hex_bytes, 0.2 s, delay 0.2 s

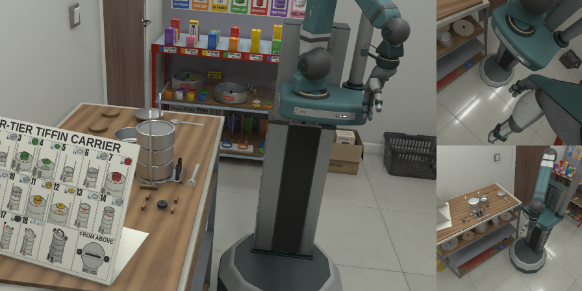R 492 490 1268, -5 82 -57, 3 57 82, 90, tips 15 -5 125, 21 101 125, 4 99 126. Base. Camera 1620, 3 45 90, 100 -6 0

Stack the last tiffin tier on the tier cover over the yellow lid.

A277DD8E6807A2EB150008017FD7FC800800800800800800800800800
